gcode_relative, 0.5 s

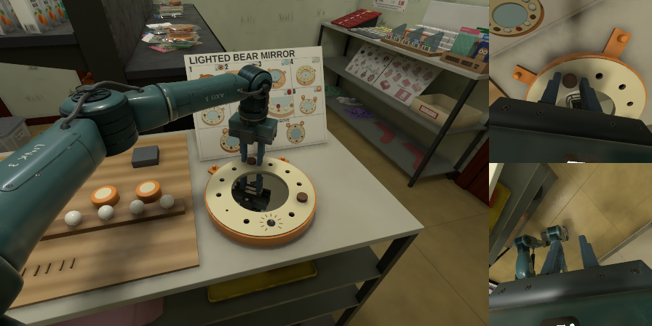R 316 -316 157, 0 0 -100, -6 -100 0, 30. L 599 155 53, 0 0 -100, -8 -100 0, 34. Base. Head 17 39. Camera 111 25 449, 74 23 -63, 30 -96 0

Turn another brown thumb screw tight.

T2 G91 G1 X-0.4 Y0.3 Z-0.9 A-0.2 B0.3 C64.3 S33.6
